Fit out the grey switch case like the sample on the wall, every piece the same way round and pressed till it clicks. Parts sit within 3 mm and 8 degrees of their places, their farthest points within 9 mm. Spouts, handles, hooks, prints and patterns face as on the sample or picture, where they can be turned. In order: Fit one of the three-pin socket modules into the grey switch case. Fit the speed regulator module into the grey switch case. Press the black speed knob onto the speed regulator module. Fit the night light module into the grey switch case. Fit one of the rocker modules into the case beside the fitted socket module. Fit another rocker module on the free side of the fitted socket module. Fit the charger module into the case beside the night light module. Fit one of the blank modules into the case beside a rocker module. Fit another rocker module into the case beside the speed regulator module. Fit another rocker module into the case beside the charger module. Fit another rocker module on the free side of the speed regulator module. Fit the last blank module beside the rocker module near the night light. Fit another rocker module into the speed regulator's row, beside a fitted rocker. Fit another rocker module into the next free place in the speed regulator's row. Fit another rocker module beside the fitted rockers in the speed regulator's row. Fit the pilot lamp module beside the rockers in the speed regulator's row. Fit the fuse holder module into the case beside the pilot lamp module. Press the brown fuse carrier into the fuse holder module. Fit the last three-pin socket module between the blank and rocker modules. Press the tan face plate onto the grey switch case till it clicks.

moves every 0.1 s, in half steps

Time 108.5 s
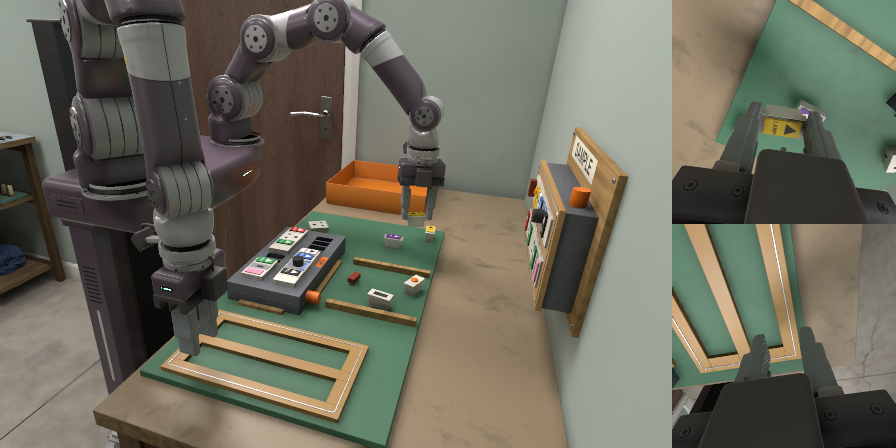C524 R456601375500600500467500406033e442478391 L550593476501600500400501502044e499491496

L450498486500432500500
L448498486500430500500
L448498484500428500500
L450498484498428500500
L448498486498430500500
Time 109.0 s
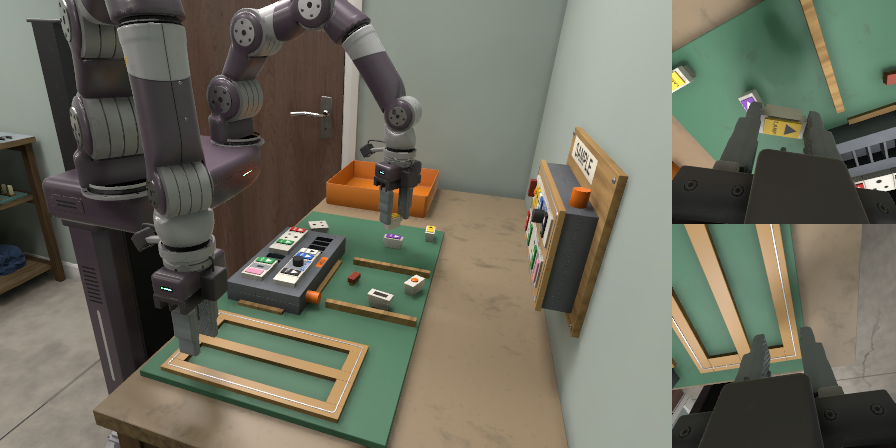C524 R456601375500600500467500406033e442478391 L536593472501600501419501441044e492485493

L448498486500430500500
L448498486500428502500
L450498486498428502500
L450498486498430500500
L450498486500430500500
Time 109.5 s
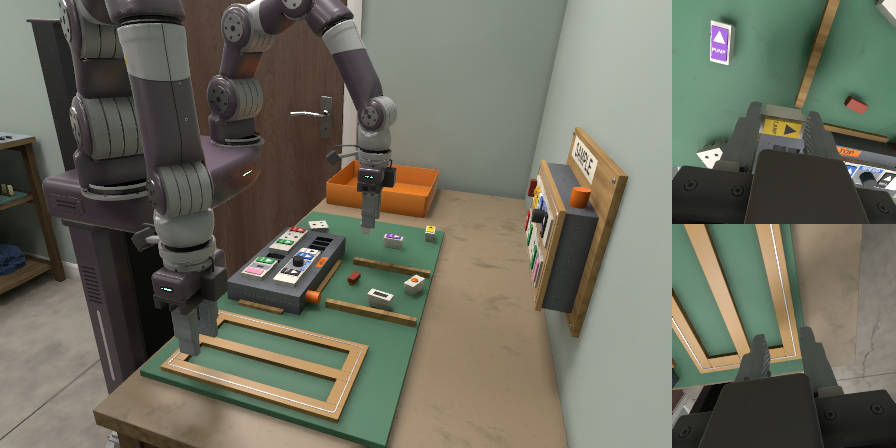C524 R456601375500600500467500406033e442478391 L521593468501600500479500402044e485481491

L448498486500428500500
L448498486500428500500
L448498486498428500500
L448498486498428502500
L450498486500430502500
